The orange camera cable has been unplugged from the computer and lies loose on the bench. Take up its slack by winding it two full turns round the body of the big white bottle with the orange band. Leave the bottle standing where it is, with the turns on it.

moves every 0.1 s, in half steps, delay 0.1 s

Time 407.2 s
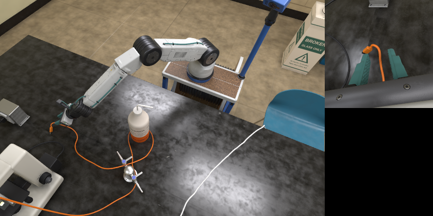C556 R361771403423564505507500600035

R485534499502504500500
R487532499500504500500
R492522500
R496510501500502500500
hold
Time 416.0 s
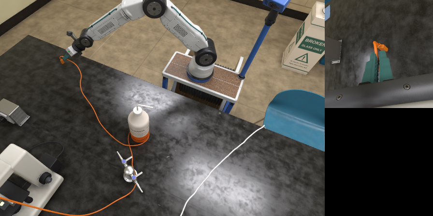C556 R362745500426567500529532590005

R601552542491514498500
R588538530492512500500
R565526519494510499500
R535514509
hold
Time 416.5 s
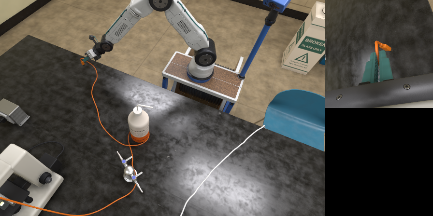C556 R384756509426567504538538584005

R500500500
hold
hold
hold
R533500481493504497500
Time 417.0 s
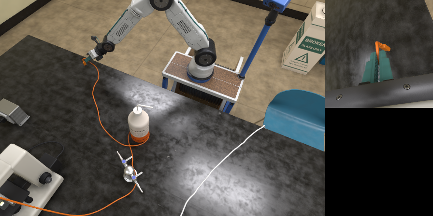C556 R385756509426567504539538584005

R568500463485508495500
R597498457480512492500
R614500459475516489500
R623500465473522487500
R627502473472526486500
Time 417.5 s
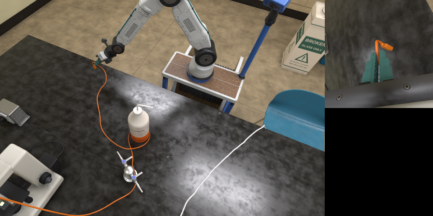C556 R408756499431572500550549571005

R629500474472528484500
R629500472471528480500
R627502464475526477500
R623504453476524474500
R620502439478522472500
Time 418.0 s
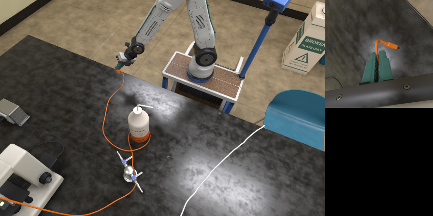C556 R444756491444583496574552542005

R615502428479520470500
R607502416483516471500
R598500405488512472500
R591500399488510474500
R585500394489510476500
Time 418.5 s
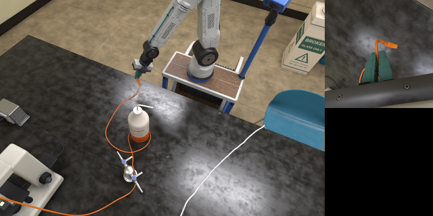C556 R473757470466594490591535521005

R576500387489510480500
R569500383490512484500
R563500382489516486500
R561500383485522487500
R570500389483530487500
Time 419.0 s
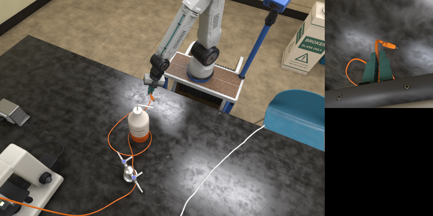C556 R493757439479597485597522505005

R582498396483536487500
R595500408481536486500
R605500420481536486500
R611500427479532486500
R613500426479526486500
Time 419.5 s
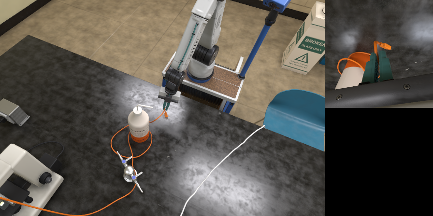C556 R518757414484596476595509470005

R610500423476520485500
R609502417474516485500
R603504410474516485500
R600504403472516484500
R596504395471518480500
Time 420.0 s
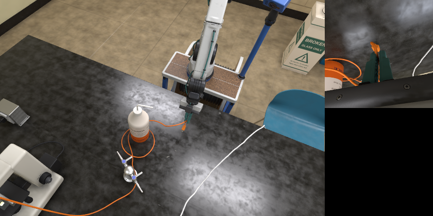C556 R547758393490590457587487453005

R591506392473518479500
R589506389475516477500
R586508387474516475500
R585510390476514474500
R583510392480514474500
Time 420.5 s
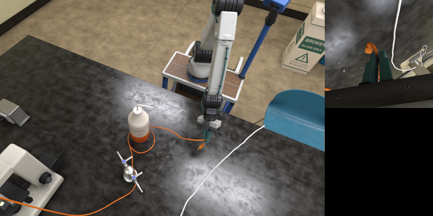C556 R571760364499578438573458446005

R584510394482512473500
R581512403484510475500
R569510422488508480500
R553508442491504486500
R528504469496502491500
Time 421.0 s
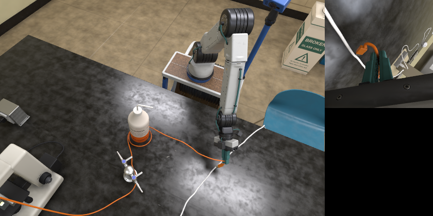C556 R591763339508569428555436446005

R508500490
hold
hold
hold
hold
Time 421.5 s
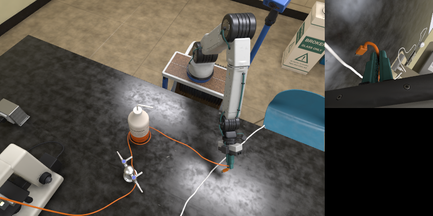C556 R594764336510568427553434446005

R468492486501516487500
R432486472507536474500
R405482465511548467500
R389478471512556463500
R379476481512560463500
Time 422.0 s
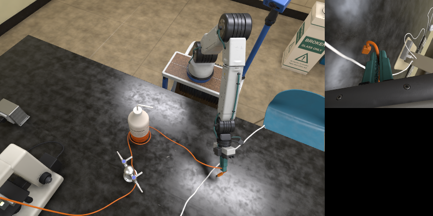C556 R578760330503571429521430431005

R377474490511560465500
R377474500511560467500
R377474508511558467500
R377474516512558469500
R376476521512558471500
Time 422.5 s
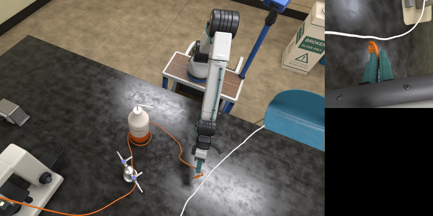C556 R544753329491580440457443430005

R376474523513558473500
R379476526514558472500
R382476532515558474500
R385478535513558477500
R386480541514556479500
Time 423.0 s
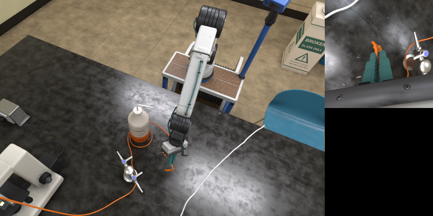C556 R510746336485590459413468463005

R387484547514554479500
R392484550512550481500
R401488552511546485500
R406492549508542488500
R407492545506538490500
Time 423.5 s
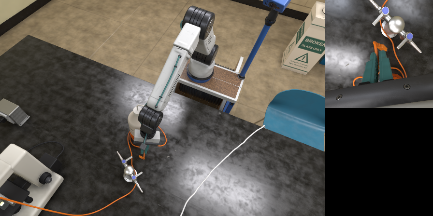C556 R480743350486596477401488507005

R409496544505534493500
R410500546503532495500
R410504548500530498500
R412508550498528498500
R415510553496524501500
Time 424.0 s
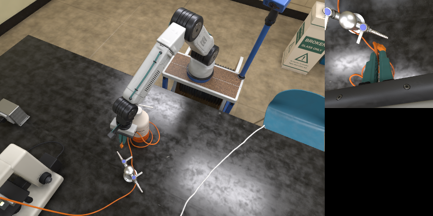C556 R455743363486597483408493538005

R418512557495522503500
R421516562495520505500
R423520570493520508500
R423524578492520510500
R423526588492520510500
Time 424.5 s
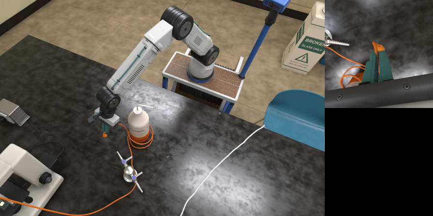C556 R432747380478596481418493557005

R428526595490520512500
R437526596490520512500
R452522580494518510500
R466516559497512507500
R482508532499506504500
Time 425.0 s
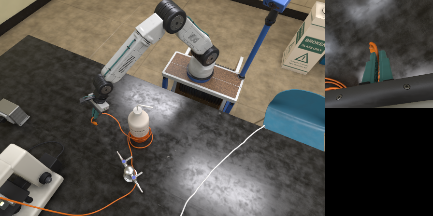C556 R415754404466591478430491571005

hold
hold
hold
hold
R477508527497506505500
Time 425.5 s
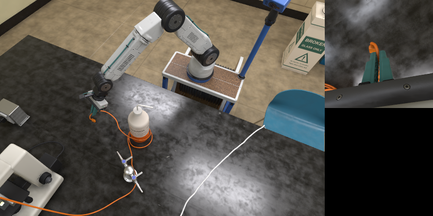C556 R413755406464591478432490572005

R455516559494512511500
R444524584492516518500
R443526596491518523500
R453524606489518525500
R470522609489518527500
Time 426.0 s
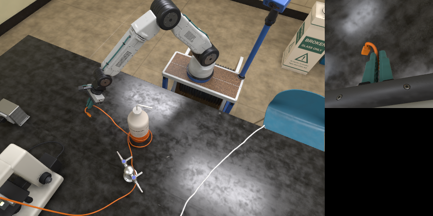C556 R401761426449583478443487581005

R492520614492516528500
R513520618494518528500
R539518614491528514500
R561518601485538497500
R571514583477554489500
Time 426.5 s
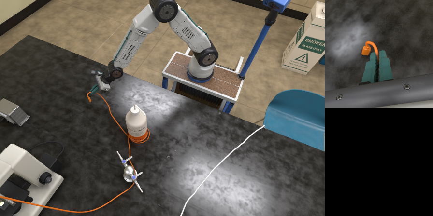C556 R404766457430569484466487593005

R575514564470568484500
R580514550466574483500
R585512541464574483500
R594510535466576485500
R604510529468576484500
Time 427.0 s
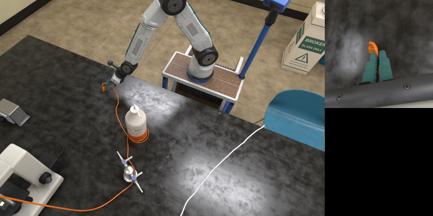C556 R426770473437577506531518594005

R611510519473578487500
R616510514477578489500
R622510504481574488500
R626510495487570486500
R628508485491564486500
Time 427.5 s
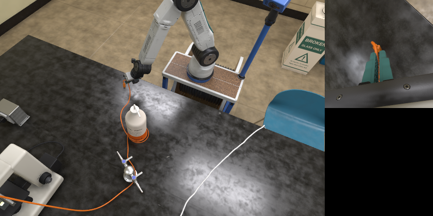C556 R459772478458587527586528543005

R626508477495558485500
R624508469498550482500
R622506459502542481500
R618506450504530481500
R614510443504516481500
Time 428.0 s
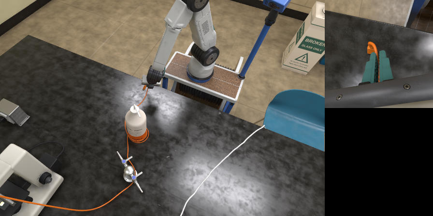C556 R493774471488591540599515497005

R606510432502502483500
R597510426501490487500
R589512421502482489500
R582514417502478491500
R569514424501476494500
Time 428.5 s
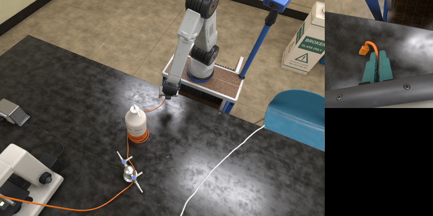C556 R521776453496590544600503502005

R555512433499478496500
R543510446497480497500
R535508456498482498500
R521504473
hold
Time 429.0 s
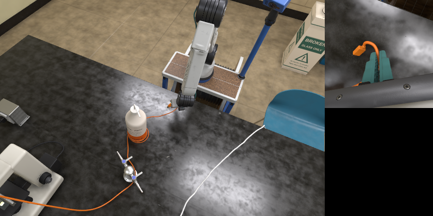C556 R534779439490590543598501520005

R502500498500498498500
R500500500
hold
hold
hold
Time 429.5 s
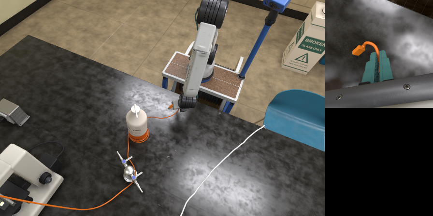C556 R534779438491590543598500521005

R500508500
R500514500498500500540
R500510500498500500540
R500502500500500500540
R500500500500500498540
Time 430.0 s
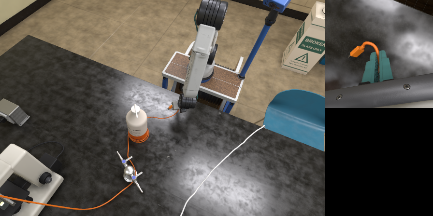C556 R534781438490590543598500521007

R502500500500500498528
hold
R500496498
R501474485493498504500
R502450473485494507500
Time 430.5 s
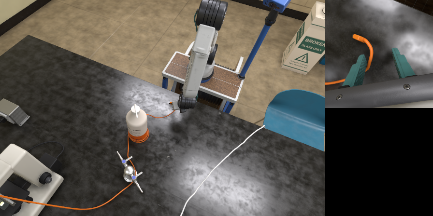C556 R534780437491590542598500521050

R505432464479492507500
R505420458473494508500
R507410458467494509500
R506404460461494510500
R506400460459494509500
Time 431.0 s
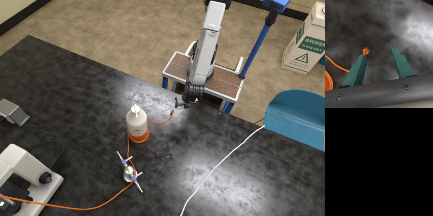C556 R536759427481597516596514525050

R506400462459494509500
R504402462459494509500
R505408464461494508500
R504428472471496506500
R504450481480498504500
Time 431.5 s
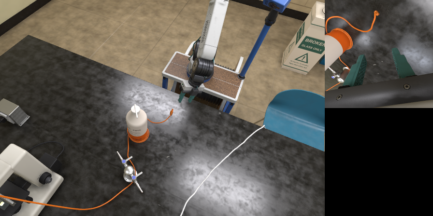C556 R537732416473594478592531522050

R502474489490498502500
hold
hold
hold
hold
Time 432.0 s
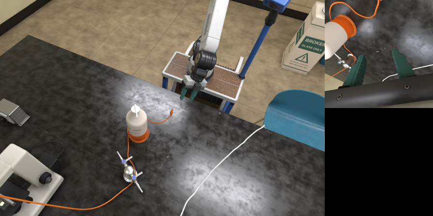C556 R538727415473592472592534521050

hold
hold
hold
hold
hold
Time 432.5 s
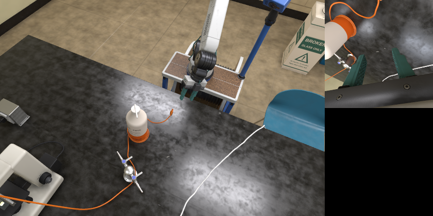C556 R538727415473592472592534521050

done
